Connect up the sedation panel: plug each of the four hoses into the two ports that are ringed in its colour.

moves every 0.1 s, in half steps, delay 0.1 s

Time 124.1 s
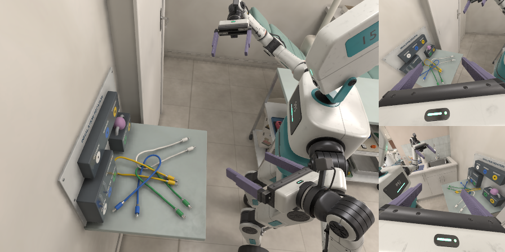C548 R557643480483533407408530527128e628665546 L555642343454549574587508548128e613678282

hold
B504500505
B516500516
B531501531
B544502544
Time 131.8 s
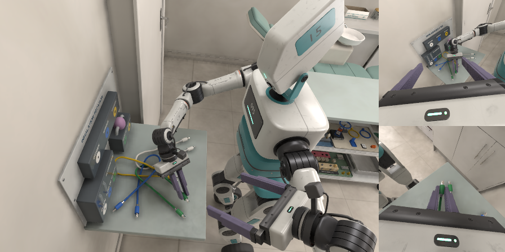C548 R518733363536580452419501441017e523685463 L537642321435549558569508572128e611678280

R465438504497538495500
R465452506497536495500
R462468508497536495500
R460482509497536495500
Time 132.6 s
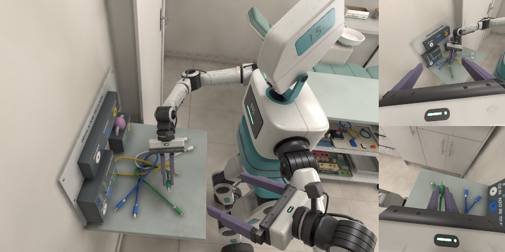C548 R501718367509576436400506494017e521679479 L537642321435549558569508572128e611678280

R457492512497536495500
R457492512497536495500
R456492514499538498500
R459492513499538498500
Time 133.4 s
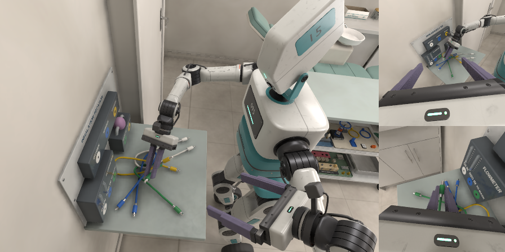C548 R482715372477574437413513548017e521676485 L537642321435549558569508572128e611678280

R462500514499536496500
R465506513497536495500
R469516514497538495500
R476528512499538496500
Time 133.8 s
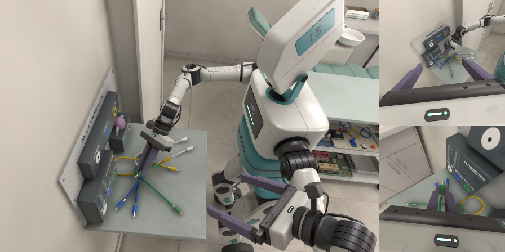C548 R473715375462574444430517570017e521676484 L537642321435549558569508572128e611678280

R478534510499538498500
R480534511497538497500
R482536511497538495500
R482538511499536496500
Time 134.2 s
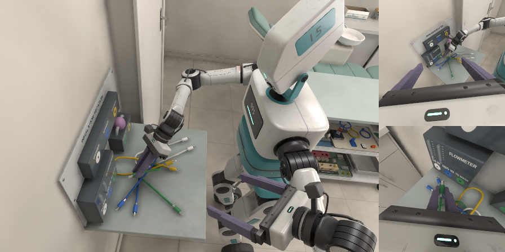C548 R469723378450574456454520586017e521680481 L537642321435549558569508572128e611678280

R482538511499536496500
R482536511497538495500
R482536511497538497500
R482536511499536498500
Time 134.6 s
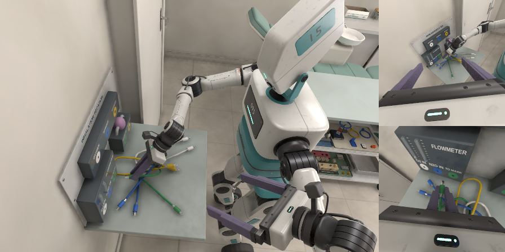C548 R465731380442576470481523595017e522684474 L537642321435549558569508572128e611678280

R480532511499532496500
R477526508499526498500
R471516506498518499500
R472508504
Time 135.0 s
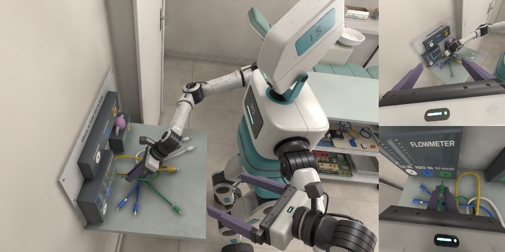C548 R460737382438577483503524597017e524687466 L537642321435549558569508572128e611678280

R480502503500502500500
R489500501
R496498501500500500500
R498498499
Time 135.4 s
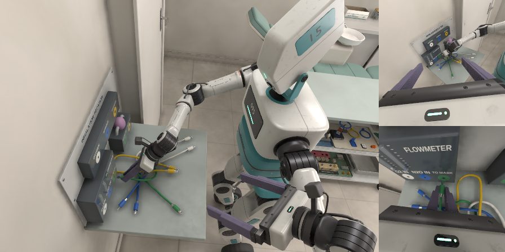C548 R456738383438577484505524597017e524687464 L537642321435549558569508572128e611678280

hold
hold
R493502502499500498500
R486502504
R482500505499502498500
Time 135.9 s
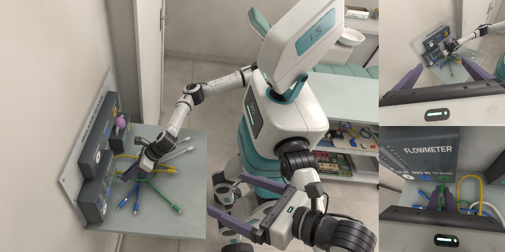C548 R455738383438577484505525597017e524687463 L537642321435549558569508572128e611678280

R480500504500502500500
R475500505
R472500508501502502500
R468500516503504505500
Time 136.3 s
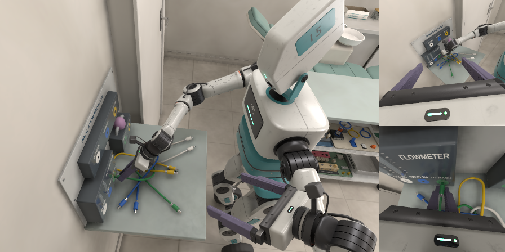C548 R451738383439578484506525597017e524686462 L538642321435549558569508572128e611678280

R465500519502506507500
R458500523502508509500
R455500526503508509500
R457500527
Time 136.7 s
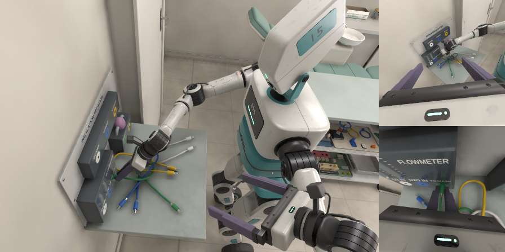C548 R449738383439578484507525596017e524685461 L538642321434549558569508572128e612678280

R459500525
R470500518502506507500
R482500511503502505500
R497500503501500502500
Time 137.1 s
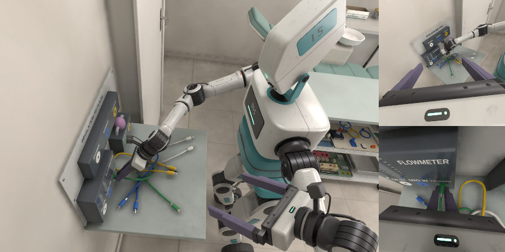C548 R449738383440578484507525597017e524685461 L538642321434549558569508572128e611678280

R510498495500498500500
R512498493
hold
hold
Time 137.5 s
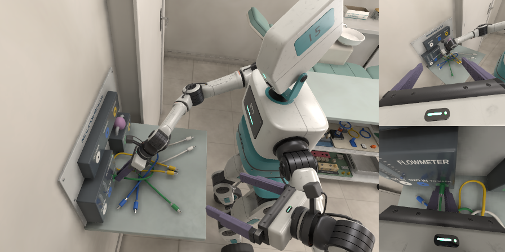C548 R449738383440578484506525597017e524685461 L537642321435549558569508572128e611678280

hold
R502498501500500500500
hold
hold
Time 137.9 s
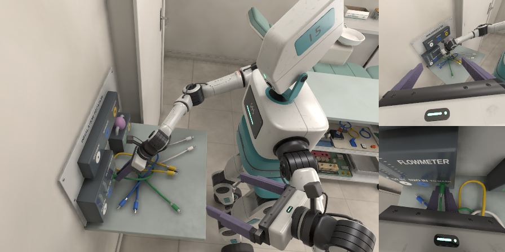C548 R449738383439578484506525597017e524685461 L537642321435549558569508572128e611678280

hold
R500500500
hold
hold
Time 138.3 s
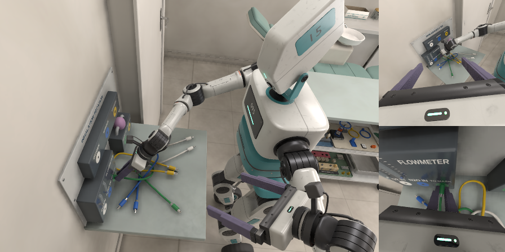C548 R449738383439578484506525597017e524685461 L538642321435549558569508572128e611678280

hold
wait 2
Le485506500
Le473512500
Le473510500
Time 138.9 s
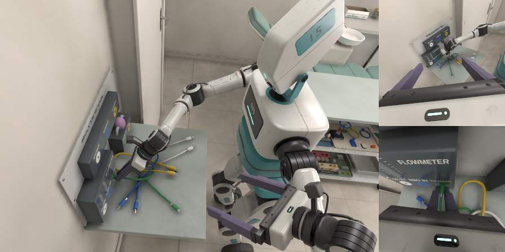C548 R449738383439578484506525597017e524685461 L537642321435549558569508572128e610679280

Le477508501
Le477508501
Le472508502
Le472508502
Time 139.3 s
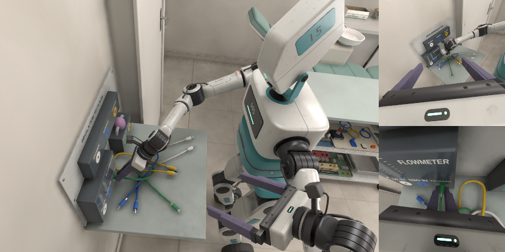C548 R449738383439578484506525597017e524685461 L537642321435549558569508572128e604681280

Le472508502
R500500500500500500523 L499502502500500500460e474508503
L499504504500504500460e487504502
L497510510498508501460e495506503
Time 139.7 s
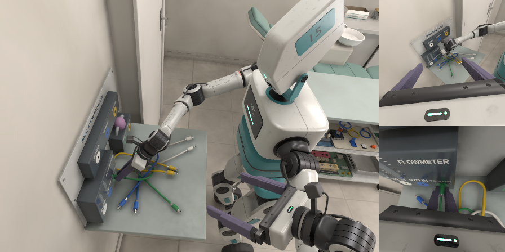C548 R449738383439578484506525597017e524685461 L537643321435549558570508571128e598683281

L494520521495516503500
L490530533493524502460
L488538540491530503460
R504498499 L487544544491534503460
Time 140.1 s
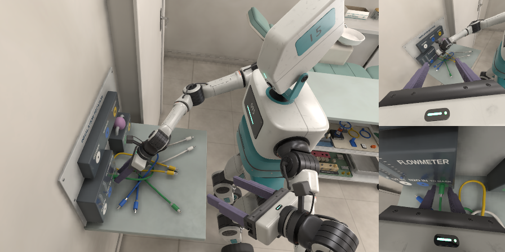C548 R449738383439578484506525597040e524685461 L536648327443551565579512560076e597685281

R513494498 L486546546491536503475
R520488497501498498500 L486544546490536505500
R524478503 L487544544490536505500
R527464514500498500500 L487544544491536503500
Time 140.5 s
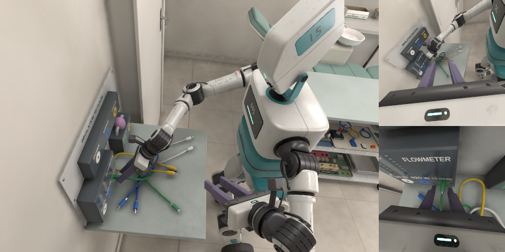C548 R452736383440578483505525597040e524685462 L533658337461554574592519535040e596687282

R533452529499494502500 L487544544491534503500
R536444542502488501500 L487544542490534505500
R535442558504484501500 L487544542490534505500
R534440567505482504500 L487544542490534505500
